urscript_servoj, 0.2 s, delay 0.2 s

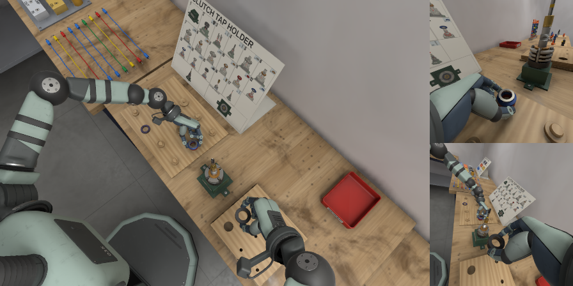R joints 170 66 38 107 54 -50 -55, 403 -253 269, -25 37 -90, 83 56 0, 17, tips 13 19 104, 13 60 106, 5 38 53, -8 37 47. L joints 106 29 41 83 -11 -36 -33, 519 32 26, -48 -53 -70, -73 68 -1, 17, tips 12 -18 104, 13 -59 105, 6 -37 55, -8 -34 49. Torso joints 638. Base. Camera 325 -253 847, 28 26 -93, 63 -77 -3
servoj([2.9643, 1.1436, 0.6690, 1.8717, 0.9504, -0.8752, -0.9629]) # right
rq_move(202) # right
set_thumb([0.013, 0.019, 0.104]) # right
set_index([0.013, 0.060, 0.106]) # right
set_middle([0.005, 0.038, 0.053]) # right
set_ring([-0.008, 0.037, 0.047]) # right
servoj([1.8432, 0.5098, 0.7164, 1.4529, -0.1857, -0.6226, -0.5679]) # left
rq_move(200) # left
set_thumb([0.012, -0.018, 0.104]) # left
set_index([0.013, -0.059, 0.105]) # left
set_middle([0.006, -0.037, 0.055]) # left
set_ring([-0.008, -0.034, 0.049]) # left
set_torso([0.638])
set_base([0.000, 0.000, 0.0000])

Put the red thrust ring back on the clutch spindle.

servoj([2.9655, 1.1442, 0.6690, 1.8722, 0.9512, -0.8753, -0.9630]) # right
rq_move(248) # right
set_thumb([0.015, 0.039, 0.098]) # right
set_index([0.016, 0.039, 0.099]) # right
servoj([1.9842, 0.5364, 0.7312, 1.5109, -0.1395, -0.6652, -0.4919]) # left
rq_move(248) # left
set_thumb([0.014, -0.036, 0.099]) # left
set_index([0.016, -0.040, 0.100]) # left
set_middle([0.006, -0.038, 0.053]) # left
set_ring([-0.008, -0.035, 0.047]) # left
set_base([0.000, 0.000, 0.0001])
